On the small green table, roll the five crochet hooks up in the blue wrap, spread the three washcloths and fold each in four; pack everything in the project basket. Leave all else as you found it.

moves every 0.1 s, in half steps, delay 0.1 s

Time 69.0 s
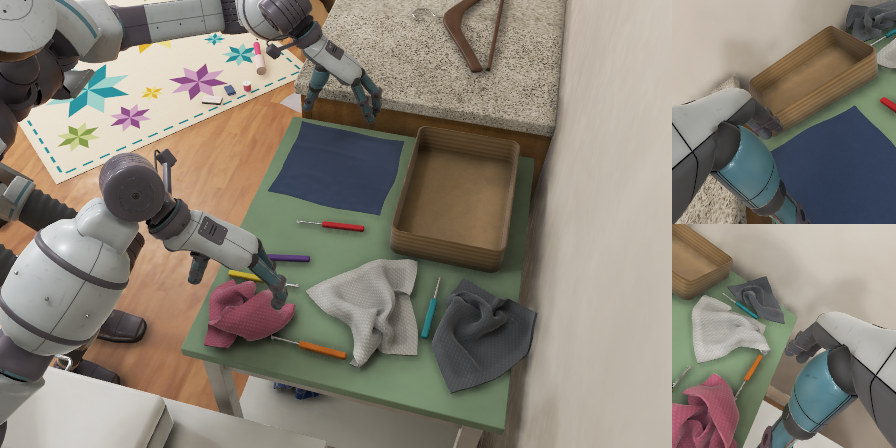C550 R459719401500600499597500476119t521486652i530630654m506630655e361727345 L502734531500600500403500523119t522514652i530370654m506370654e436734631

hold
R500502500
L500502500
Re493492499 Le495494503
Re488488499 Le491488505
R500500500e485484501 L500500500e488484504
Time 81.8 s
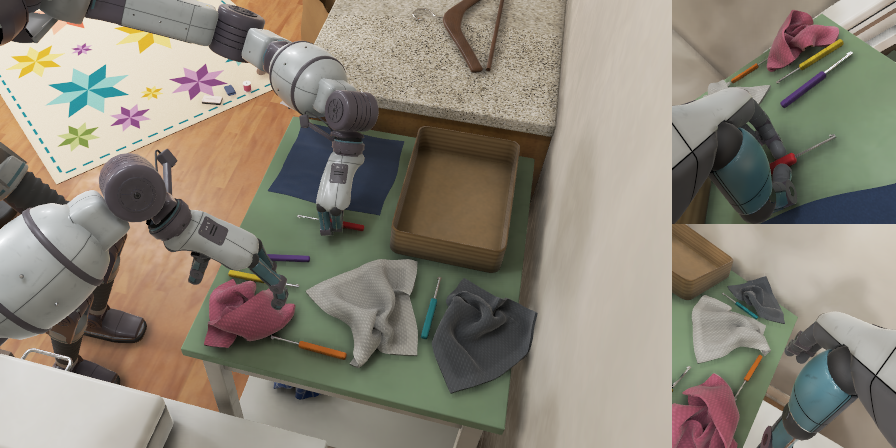C550 R459719401500600499597500477119t521486652i530630654m506630655e344702345 L498769478501600500516500599001t524458633i527429635m509445581e439726592

L500480500
L500480500
L500482500
L500484500
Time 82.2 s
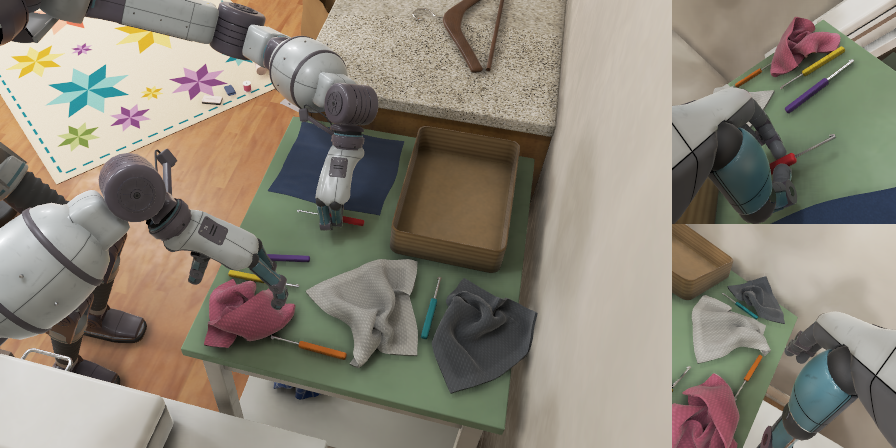C550 R459719401500600499597500477119t521486652i530630654m506630655e344702345 L498765478501600500516500599001t524458633i527429635m509445581e440725592

L500488500
hold
hold
hold
L499500503500496500500
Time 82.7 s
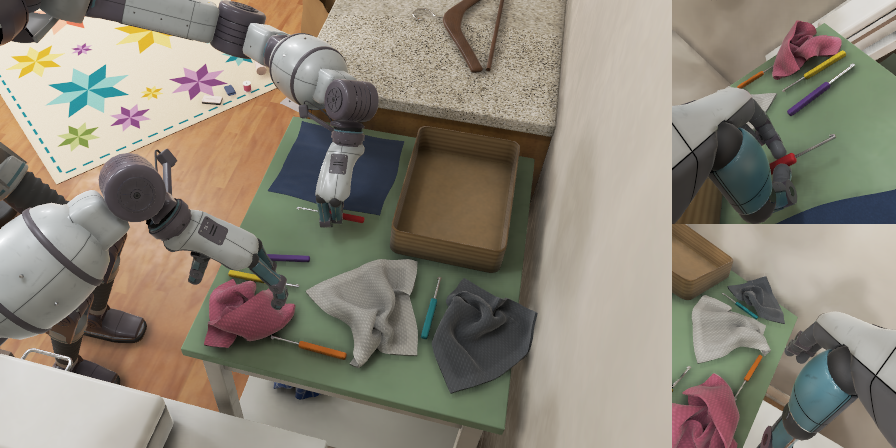C550 R459719401500600499597500477119t521486652i530630654m506630655e344702345 L498763478501600500516500599001t524458633i527429635m509445581e440724592

L500498509500492500500
L502496517500484500500
L502494524498478501500
L501494531498472501500
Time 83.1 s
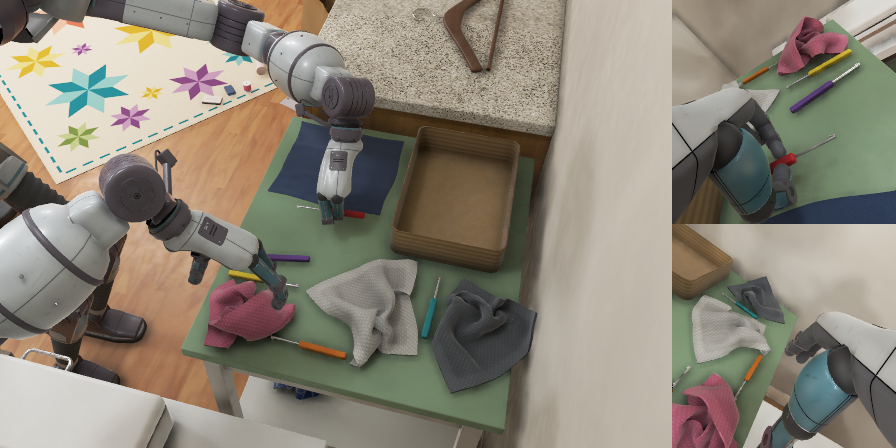C550 R459719401500600499597500477119t521486652i530630654m506630655e344702345 L498763480501600500508500600001t524458633i527429635m509445581e440724595

L500492534500468500500
L501490536500466500500
L501492536500466500500e482492548
L501492536500468500500
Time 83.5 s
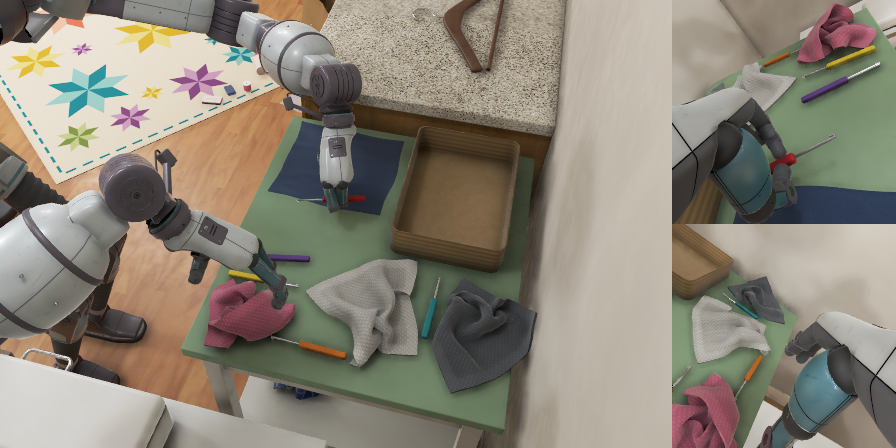C550 R459719401500600499597500477119t521486652i530630654m506630655e344702345 L498761487500600500484501599001t524458633i527429635m509445581e436724604

L501492536500468500500
L501492536500466500500
L501492536500466500500i501504498m500500499
L501492536500466500500
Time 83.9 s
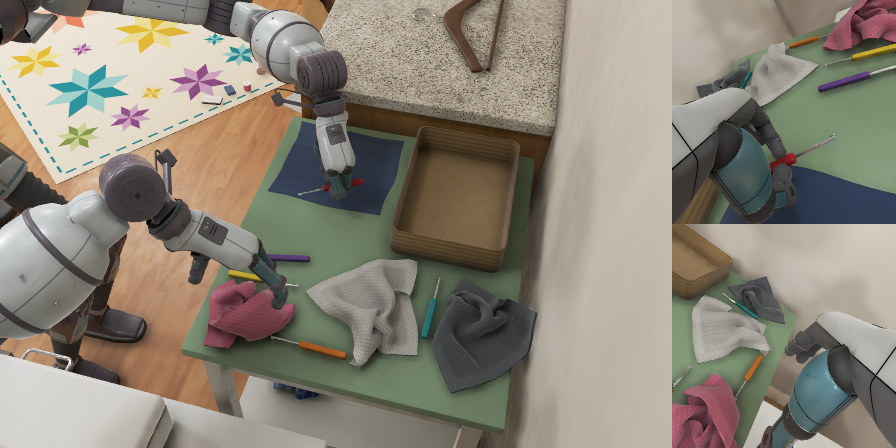C550 R459719401500600499597500477119t521486652i530630654m506630655e344702345 L498759495500600500460500592001t524458633i527429635m509445581e432723613

L501496536500468500500
L501496536500468500500
L499498537500466500500
L500500538500466500500
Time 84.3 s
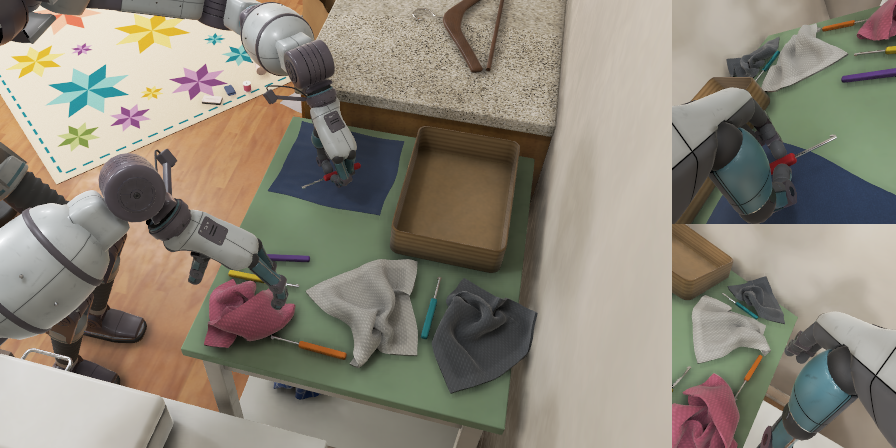C550 R459719401500600499597500477119t521486652i530630654m506630655e344702345 L499758502500600499442501581001t524458633i527429635m509445580e427723620

L500500538502466499500e485494526
L500500538503466501500
L497502538501468502500
L498504539500468500500
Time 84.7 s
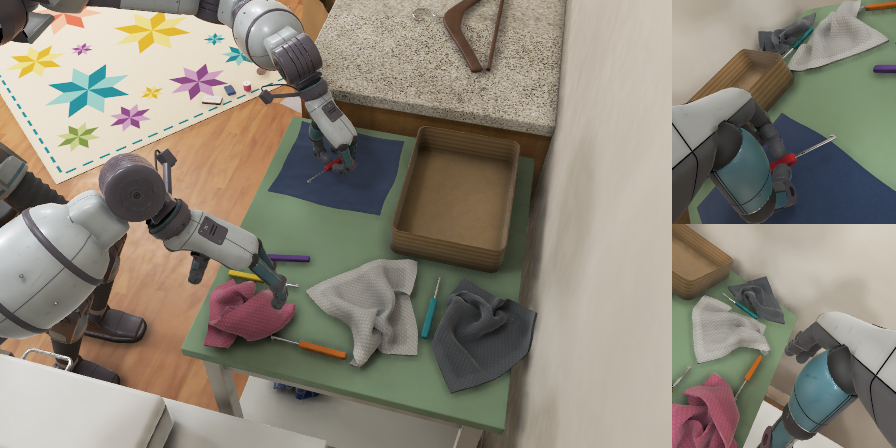C550 R459719401500600499597500477119t521486652i530630654m506630655e344702345 L498758511500600499421500561001t524458633i527429635m509445580e424723626

L498502539502466499500
L499502537502466499500
L499502537502466499500
L500504534503466501500
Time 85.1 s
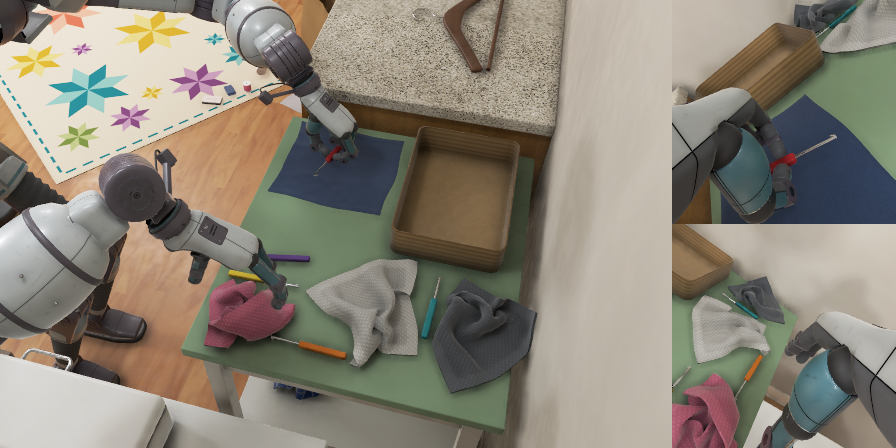C550 R459719401500600499597500477119t521486652i530630654m506630655e344702345 L498758519500600499408500540001t524458633i527429635m509445580e420724630

L499510528501470502500
L498526522500480500500
L500542516502490499500e488508507
L498542510
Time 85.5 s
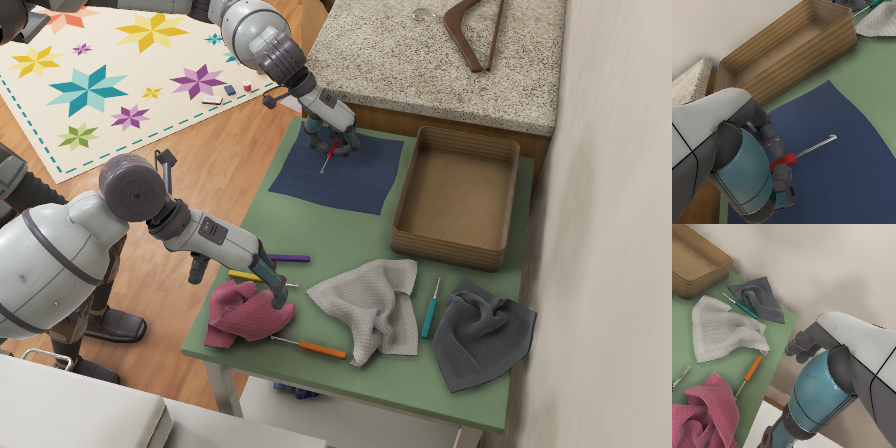C550 R459719401500600499597500477119t521486652i530630654m506630655e344702345 L498762525500600499402500522001t524459633i527429635m509445580e417726632

L499528503
L500514500
hold
hold
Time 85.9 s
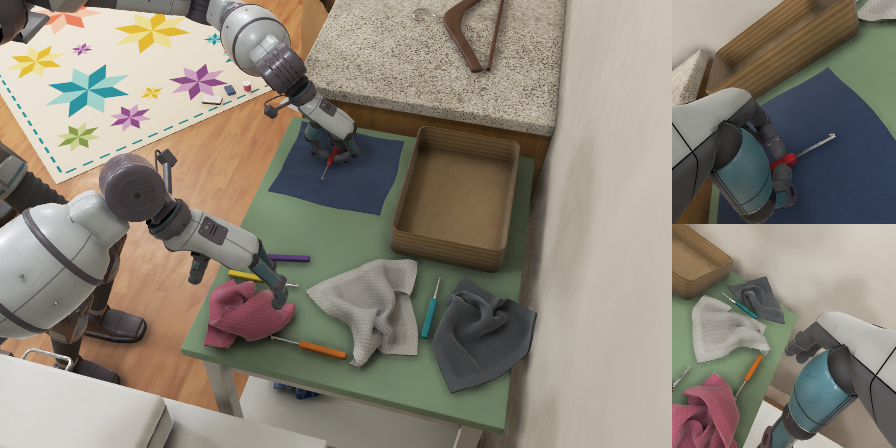C550 R459719401500600499597500477119t521486652i530630654m506630655e344702345 L498767526500600500402500522001t524459633i527429635m509445580e416727632

hold
L500502500
L500506500500498500500
L500508500
L498508501
L498508501
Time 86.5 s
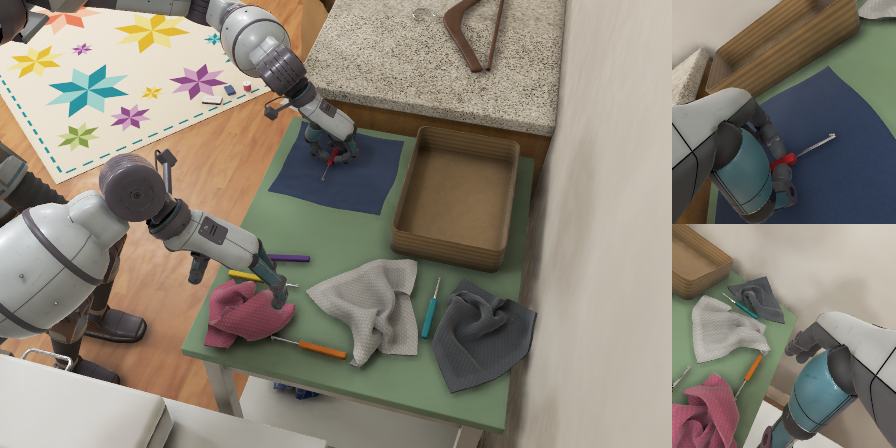C550 R459719401500600499597500477119t521486652i530630654m506630655e344702345 L498768526500600500402500521001t524459633i527429635m509445580e415727632

L500508500
L500508500
L500506500
L500504500
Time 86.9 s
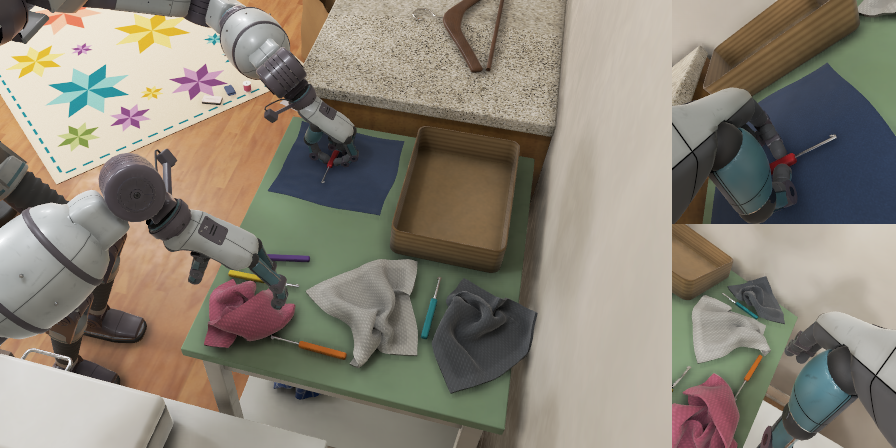C550 R459719401500600499597500477119t521486652i530630654m506630655e344701345 L498770526500600500402500521001t524459633i527429635m509445580e415728632

hold
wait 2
Lt500497499i500502499m500500501
Lt500500499i499498500m500500506
Lt500504500i499493500m500500507
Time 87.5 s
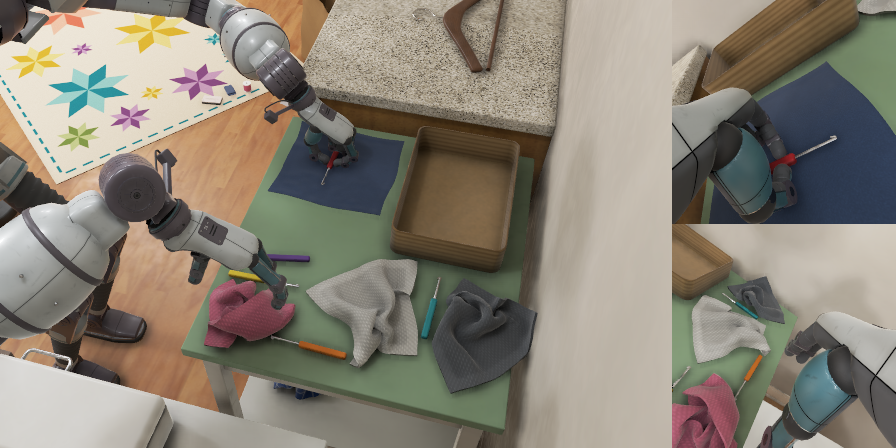C550 R459719401500600499597500477119t521486652i530630654m506630655e344702345 L498771526500600500402500521001t524459633i527429635m509445581e415728632

Lt500505500i499492500m500500508
Lt500504501i499493500m500500507
Lm500500505
Li500499500
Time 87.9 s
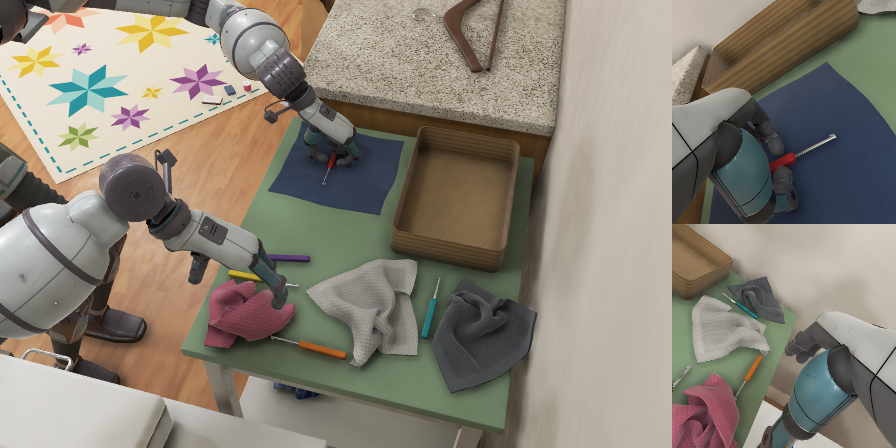C550 R459719401500600499597500477119t521486652i530630654m506630655e344702345 L498771526500600500402500521009t524463633i526421635m509446590e415728632

hold
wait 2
L500490500
L499478498
L499458494
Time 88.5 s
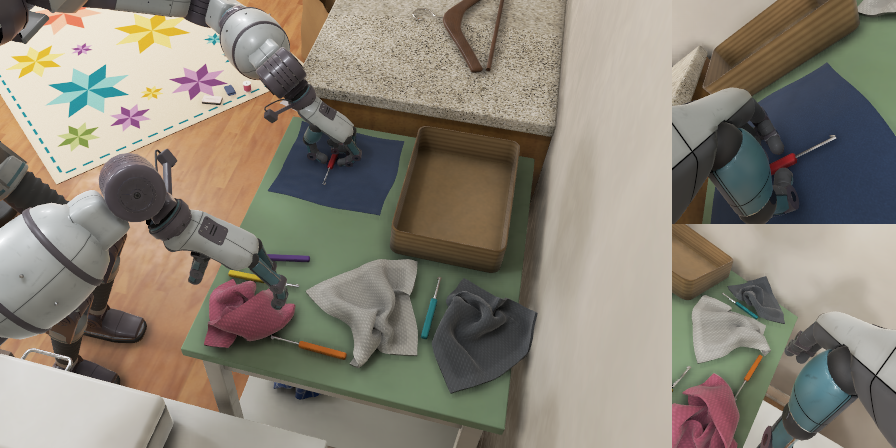C550 R459719401500600499597500477119t521486652i530630654m506630655e344702345 L498769526500600500402500521010t524464634i526420635m509445593e415728632

L496446488501502502500t500502500i500498501
L490454478503512501500t500503500i499497500
L487474466502524499500
L483490455500532500500i500499500e514492492
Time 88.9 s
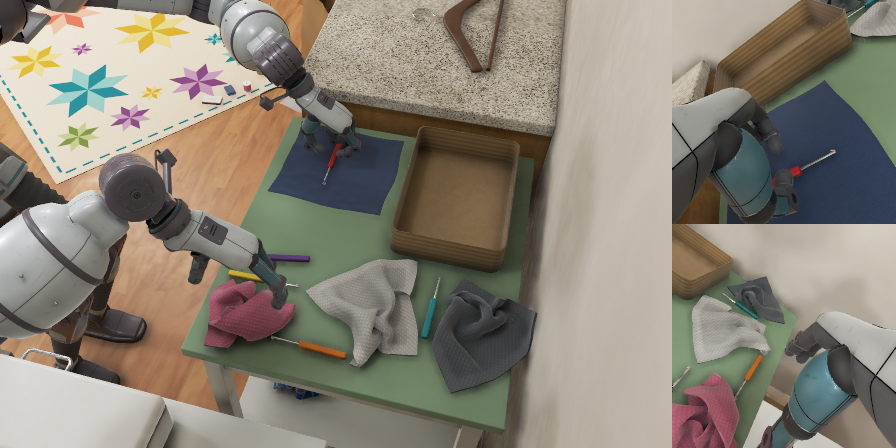C550 R459719401500600499597500477119t521486652i530630654m506630655e344701345 L496760522500600501404500526013t524466633i526418635m509445593e418726631

L479496448498534501500e516494487
L476498442498534501500e516500483
L475498441498534501500
L478498442500536500500
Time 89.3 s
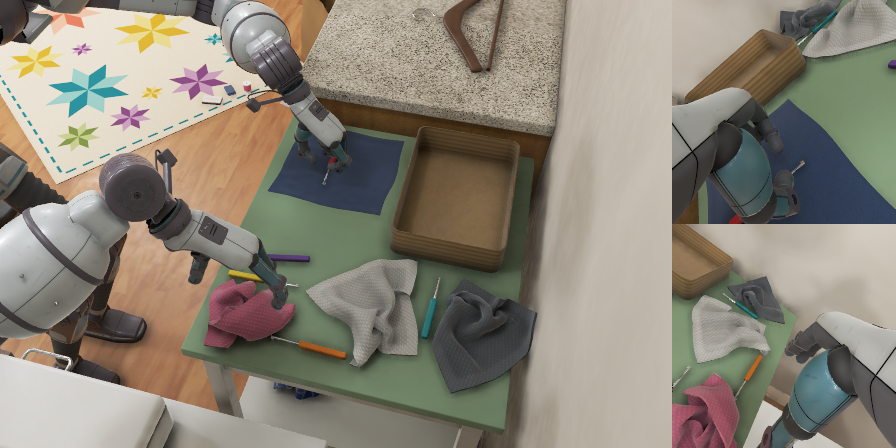C550 R459719401500600499597500477119t521486652i530630654m506630655e344702345 L492759511500600501413500549014t524466633i526417635m509445593e421725628

L478498442500536500500
L476500442498534501500
L476498442498534501500
L479498443498534501500
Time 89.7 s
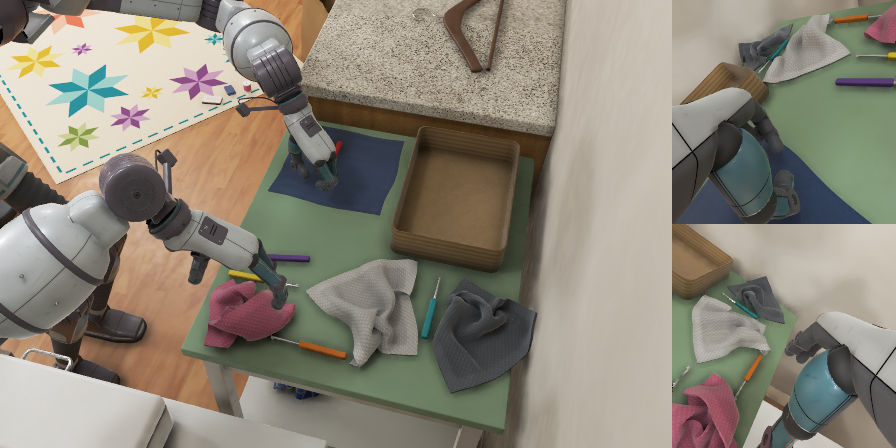C550 R459719401500600499597500477119t521486652i530630654m506630655e344702345 L487759499500600501429500570014t524466633i526417635m509445593e425726622

L478498442498536501500
L476500442498534501500e523496463
L476498442498534501500
L478498442500534500500
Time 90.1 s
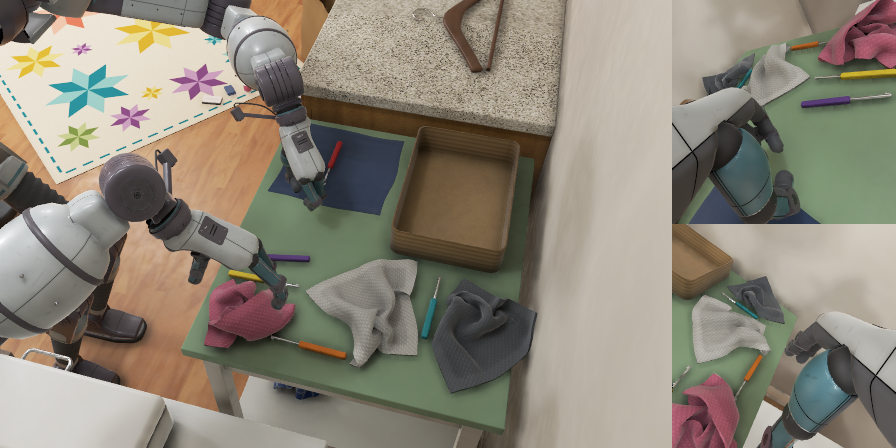C550 R459719401500600499597500477119t521486652i530630654m506630655e344702345 L482758486500600500449500586014t524466633i526417635m509445593e430726614

L476498442501536502500
L478496442499536503500
L478498442498534501500
L476500442498534501500
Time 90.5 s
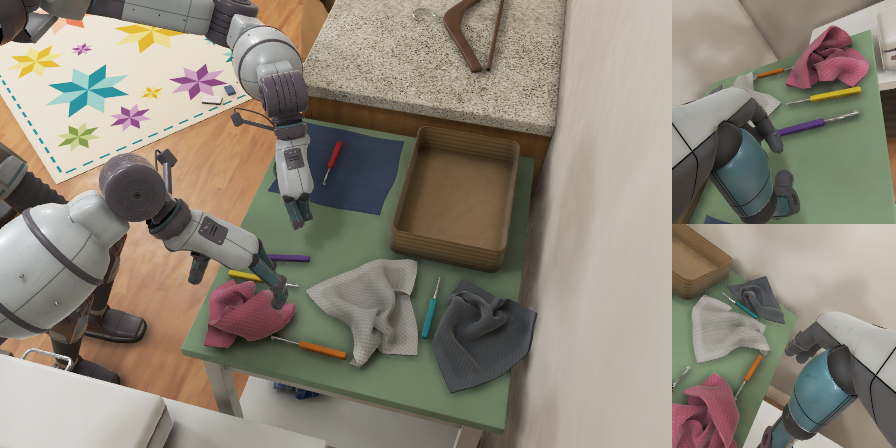C550 R459719401500600499597500477119t521486652i530630654m506630655e344702345 L477758473500600501473499596014t524466633i526417635m509445593e435726605

L476498442500534500500
L480498450500534500500
L483502455498532501500
L486520460498522501500
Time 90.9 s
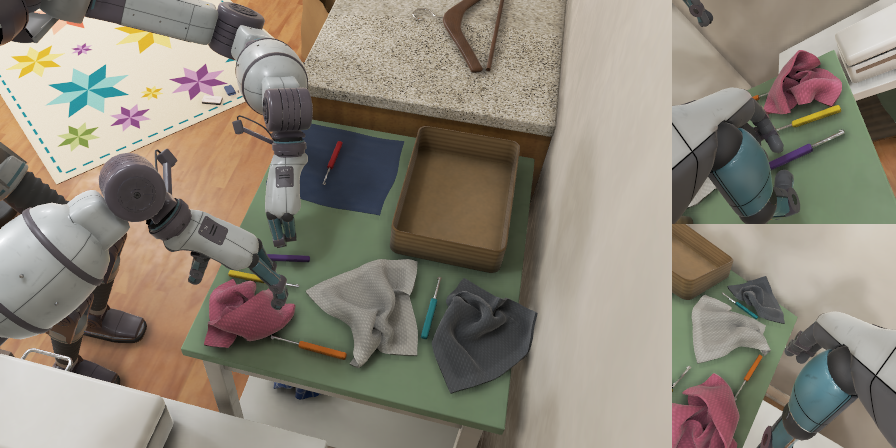C550 R459719401500600499597500477119t521486652i530630654m506630655e344702345 L473758462500600501499499600014t524466633i526417635m509445593e439726593

L488536465500510500500e502510470
L492536477
L496524488
L498514496
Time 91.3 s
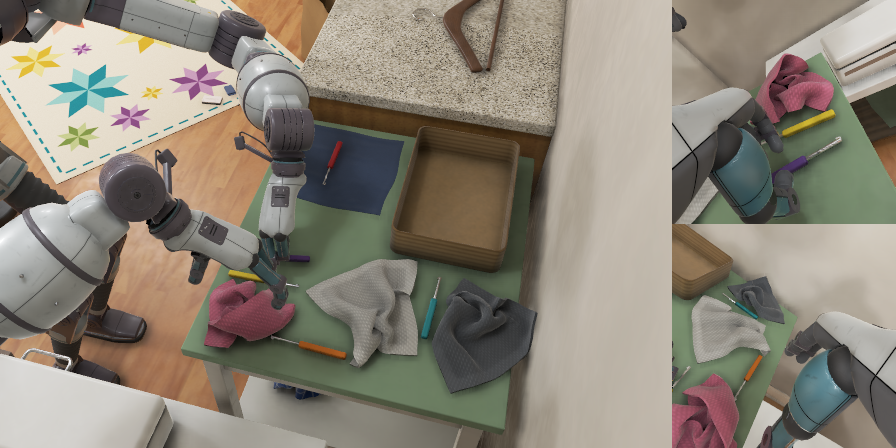C550 R459719401500600499597500477119t521486652i530630654m506630655e344701345 L470764456500600501506499600014t524466633i526417635m509445593e440728586

L500504500
hold
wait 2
L500504500
L500510500
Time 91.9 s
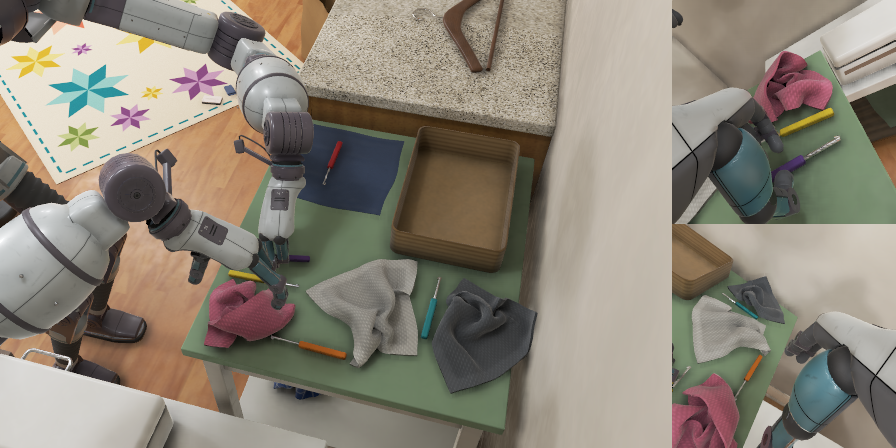C550 R459719401500600499597500477119t521486652i530630654m506630655e344701345 L470765455500600500506500600014t524466633i526417635m509445593e439729586

L500512500
L500512500
L498512501
L498512501
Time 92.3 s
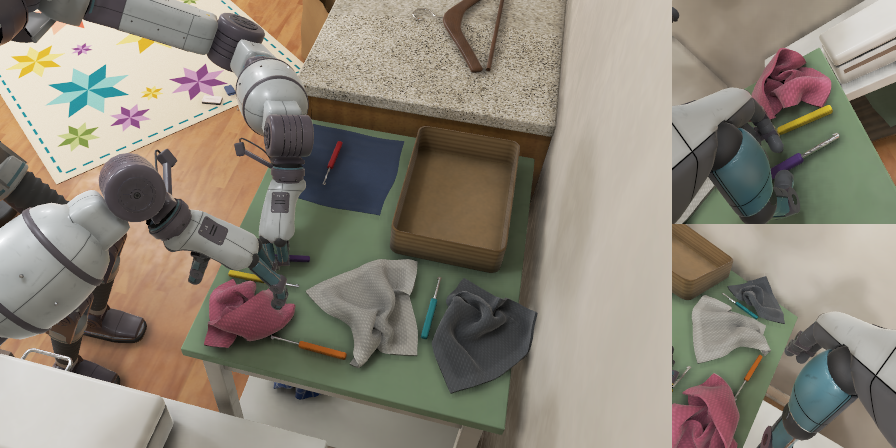C550 R459719401500600499597500477119t521486652i530630654m506630655e344701345 L470767455500600500506500600014t524466633i526417635m509445593e439730586

L500510500
L500510500
L497512499498500501500
L497512499
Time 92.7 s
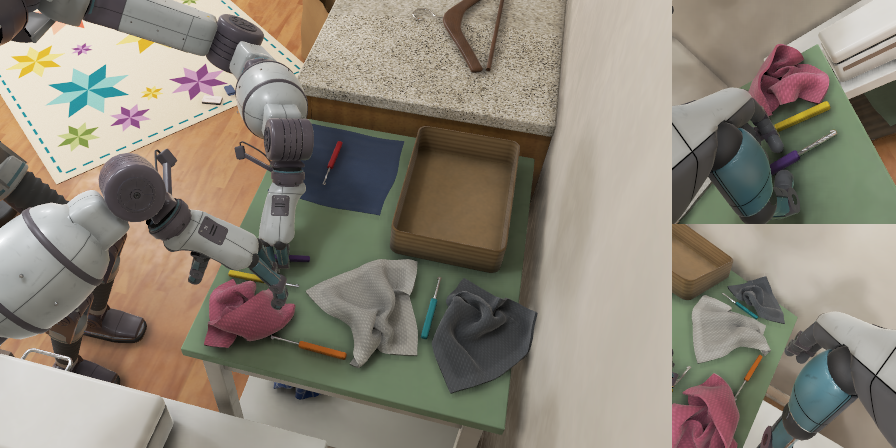C550 R459719401500600499597500477119t521486652i530630654m506630655e344701345 L470770456500600500506500600014t524466633i526417635m509445593e438731586

L500512500
L500500500
hold
hold
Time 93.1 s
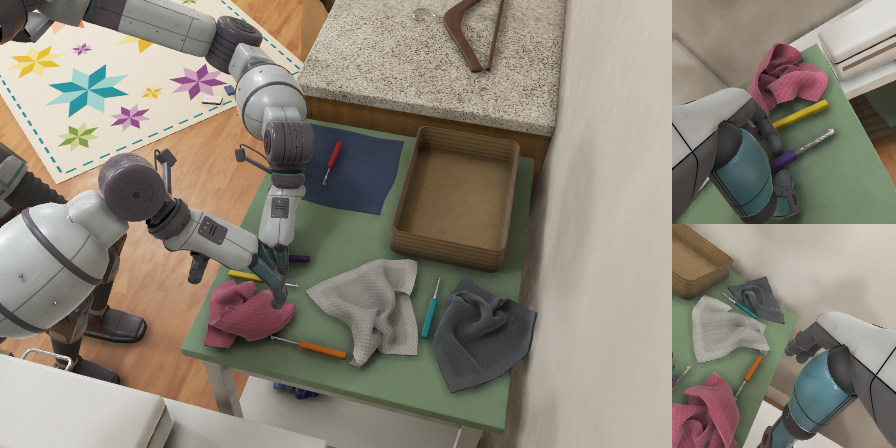C550 R459719401500600499597500477119t521486652i530630654m506630655e344701345 L470771455500600499506501600014t524466633i526418635m509445593e438732586

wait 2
Li499499500
Lt500498500i500502500
Lt500495500i500505500
hold
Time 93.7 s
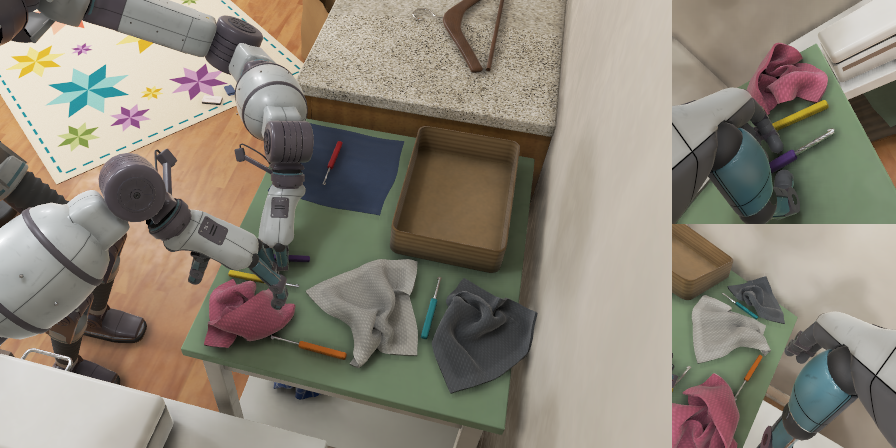C550 R459719401500600499597500477119t521486652i530630654m506630655e344701345 L470771455500600500506500600014t524466633i526418635m509445593e438732586

L501500502i501505500
Li501505500
Lt500499500i501505500
Lt500498500i500505500
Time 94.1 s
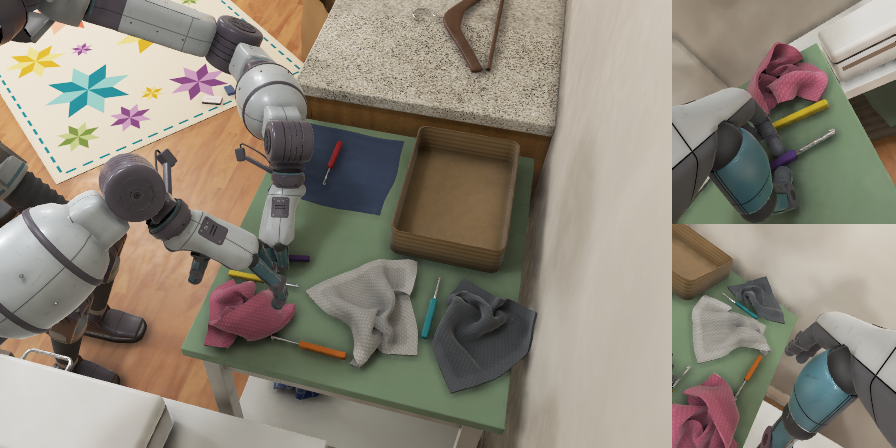C550 R459719401500600499597500477119t521486652i530630654m506630655e344701345 L470771456500600500506500600006t524461633i527424635m509445593e438732587

Lt500496500i500505500
Lt500496500i500505500
Lt500500499i500500499
L500502500t500498498i500502498m500500498
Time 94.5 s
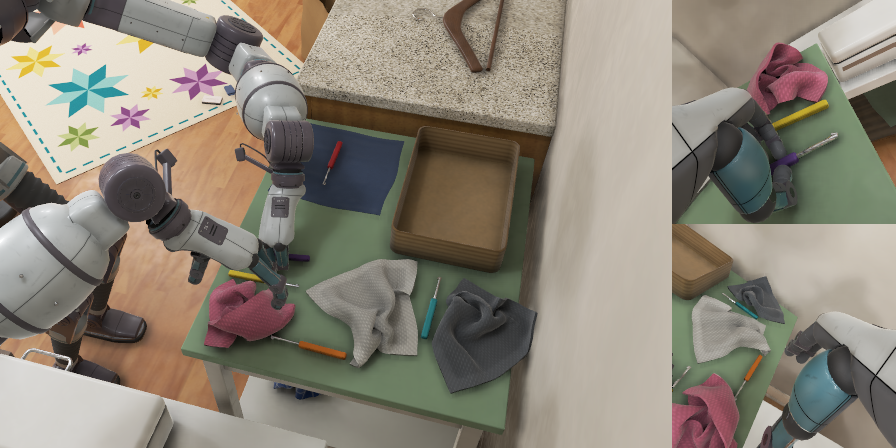C550 R459719401500600499597500477119t521486652i530630654m506630655e344701345 L470771455500600500506500600001t524459634i527429636m509445593e438732586

Lt501497498m500501496
L500502500t501496499i501504499
L500502500m500500496
L500504500m500500496
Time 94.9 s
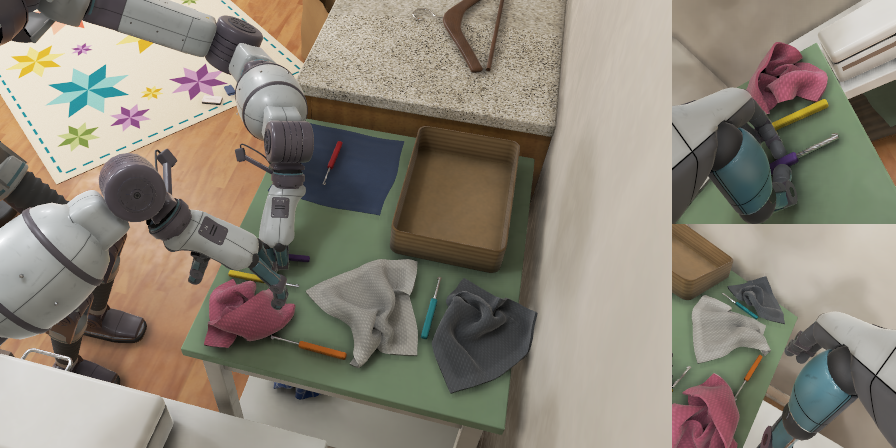C550 R459719401500600499597500477119t521486652i530630654m506630655e344701345 L470771455500600500506500600001t524459633i527430635m509446589e438732586

Lm500500496
L500504500m500500496
hold
Li500503499m500499497
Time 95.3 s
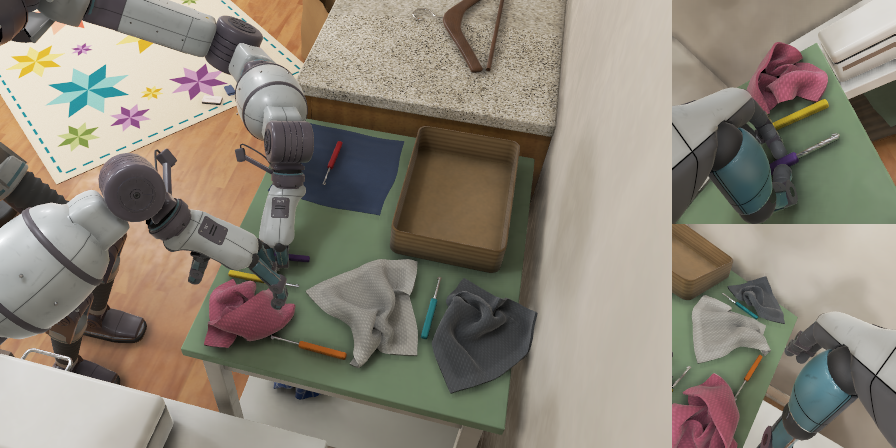C550 R459719401500600499597500477119t521486652i530630654m506630655e344701345 L470771455500600499506501600001t524459633i528430635m509446584e438732586

hold
hold
L500496500
L500488500
L500482500
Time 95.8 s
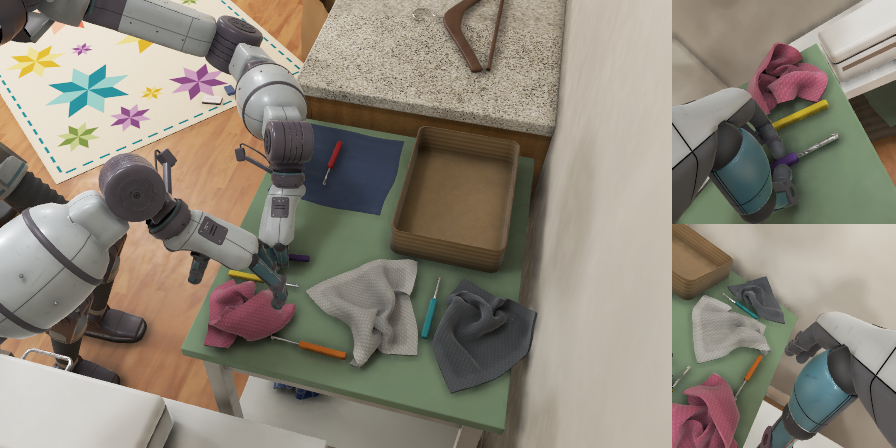C550 R459719401500600499597500477119t521486652i530630654m506630655e344701345 L470771455500600500506500600001t524459633i527430635m509445581e438732586

L500480500502500499500
L500480500
L500482500
L500482500
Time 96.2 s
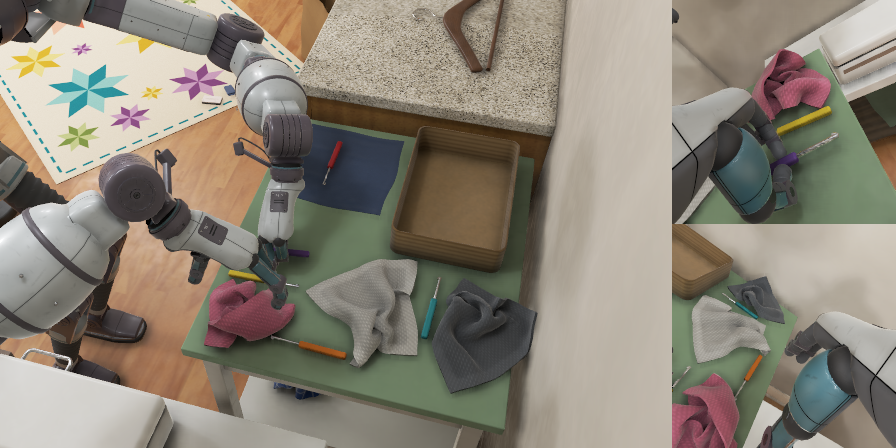C550 R459719401500600499597500477119t521486652i530630654m506630655e344701345 L470766455500600500506500600001t524459633i527430635m509445581e439730586

L500482500
hold
hold
hold
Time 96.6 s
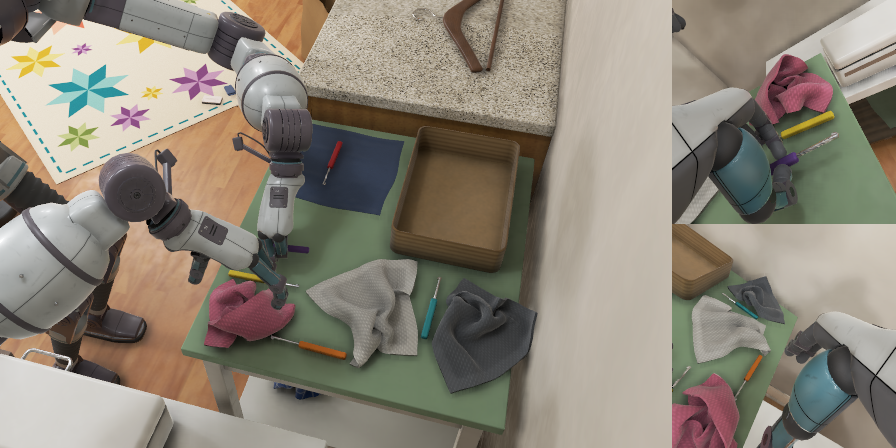C550 R459719401500600499597500477119t521486652i530630654m506630655e344701345 L470764456500600500506500600001t524459633i527430635m509445581e440729586

L503498505500498500500
L506496515500492500500
L512494530500484500500
L515494544500478500500
L518492556500472500500
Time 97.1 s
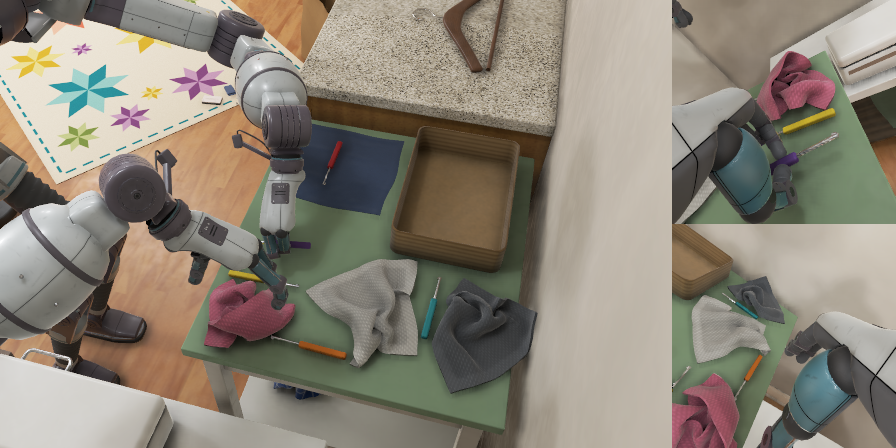C550 R459719401500600499597500477119t521486652i530630654m506630655e344701345 L471763459500600500500500600001t524459633i527430635m509445581e439729589

L520490564500468500500
L522490567500466500500
L524490566500466500500e481488562
L523490565500466500500
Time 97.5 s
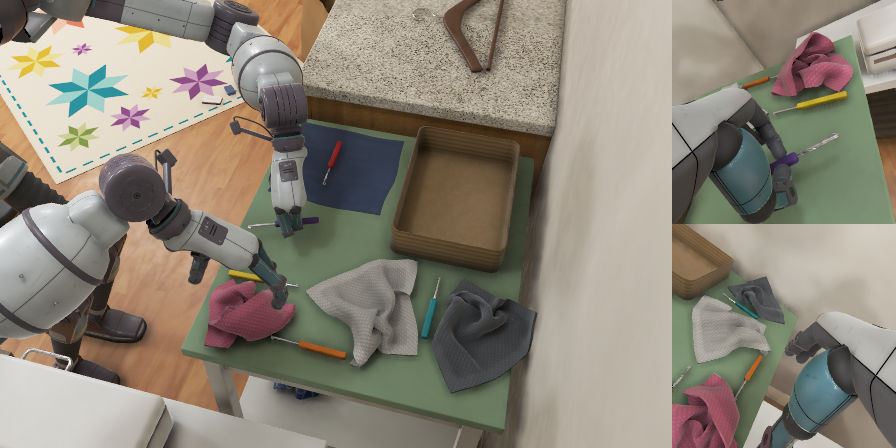C550 R459719401500600499597500477119t521486652i530630654m506630655e344701345 L475761472500600500477500597001t524459633i527430635m509445581e435728602

L523490565500466500500
L521490566500466500500
L523490565500466500500
L520494564502468499500
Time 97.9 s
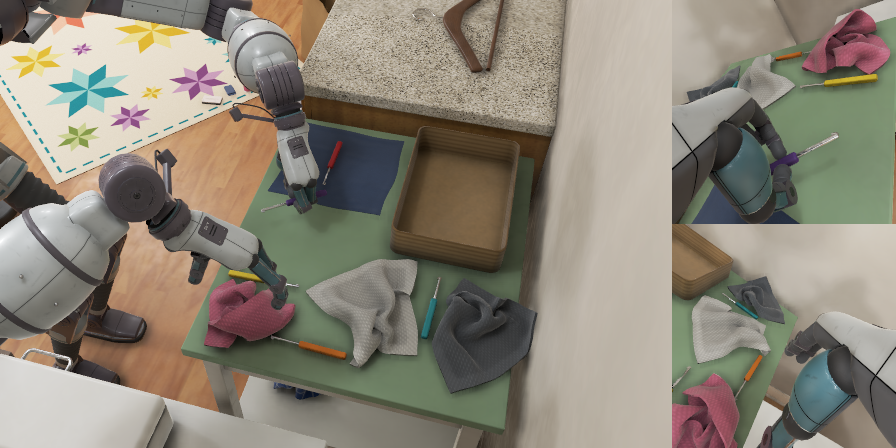C550 R459719401500600499597500477119t521486652i530630654m506630655e344702345 L480759486500600500453500588001t524459633i527430635m509445581e430726614

L520496559502468499500
L521498557500466500500
L520500555501466502500
L519500553503466501500e484490529
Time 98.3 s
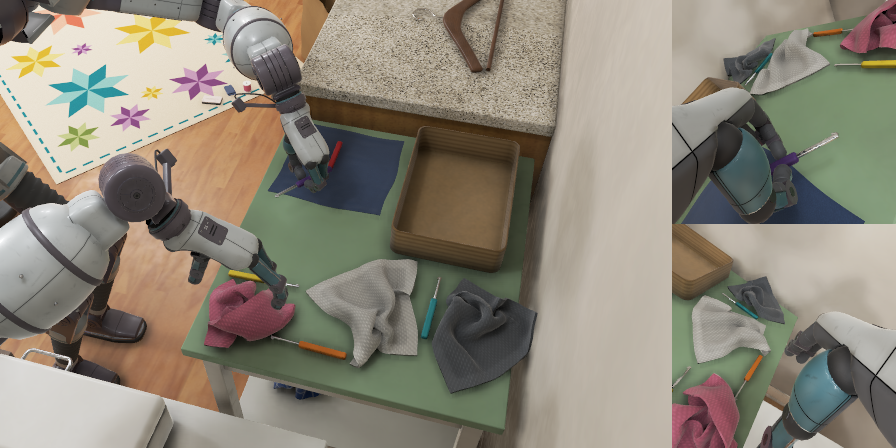C550 R459719401500600499597500477119t521486652i530630654m506630655e344702345 L485758499500600499433500574001t524459633i527430635m509445581e425725623

L519500553502466499500
L519500553502466499500
L519502553502466499500
L521500552502466499500
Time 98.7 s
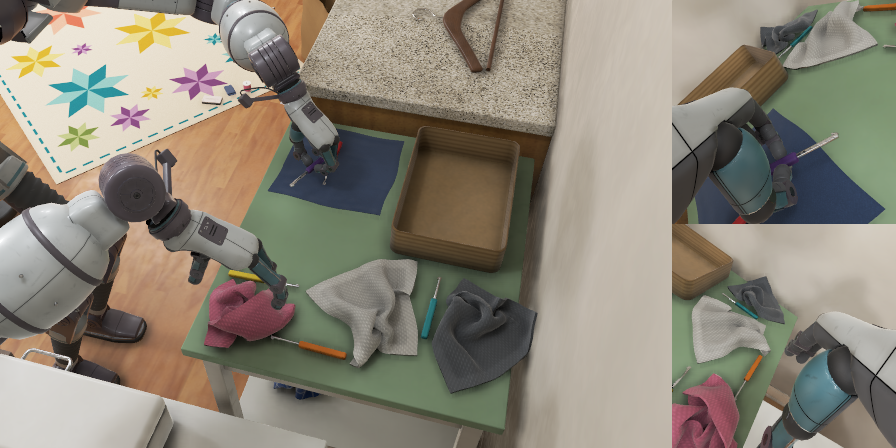C550 R459719401500600499597500477119t521486652i530630654m506630655e344701345 L489758510499600500416500555001t524459633i527430635m509445581e421724629

L519502553502466499500
L517502550502466499500
L516506543500468500500
L511522533500478500500e491500509
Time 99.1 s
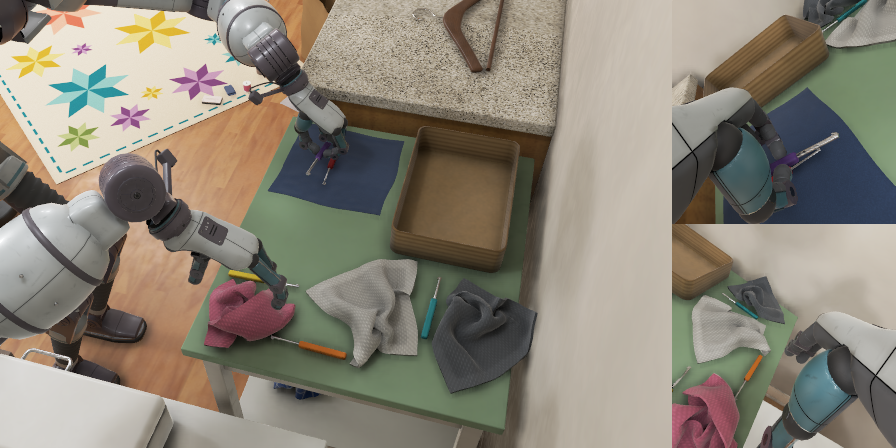C550 R459719401500600499597500477119t521486652i530630654m506630655e344701345 L493758522500600500405500532001t524459633i527430635m509445581e417724632

L508536523502488499500
L504536512
L502526504
L500514500
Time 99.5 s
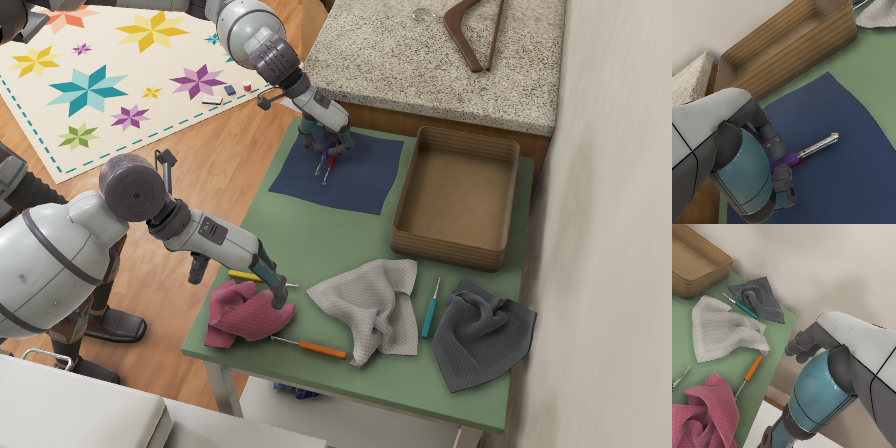C550 R459719401500600499597500477119t521486652i530630654m506630655e344701345 L495764527500600500402500521001t524459633i527430635m509445581e415725634

hold
hold
hold
hold
L500504500
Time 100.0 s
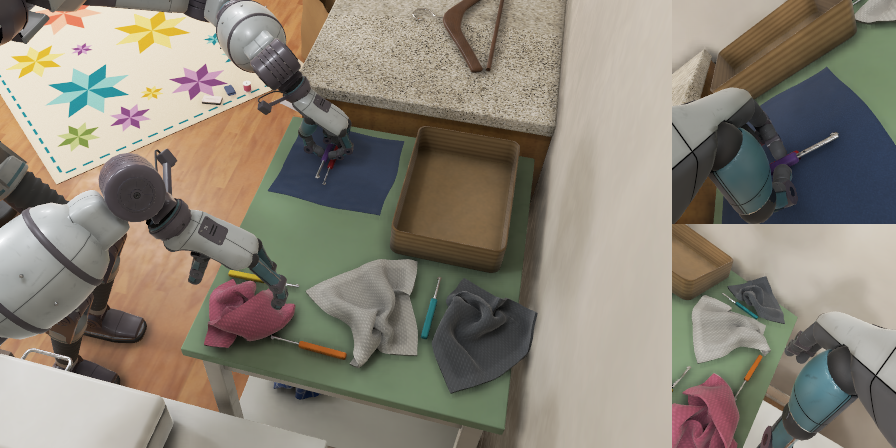C550 R459719401500600499597500477119t521486652i530630654m506630655e344701345 L495765527500600500402500521001t524459633i527430635m509445581e415726634

L500506500
L498508501
L498508501
L498508501
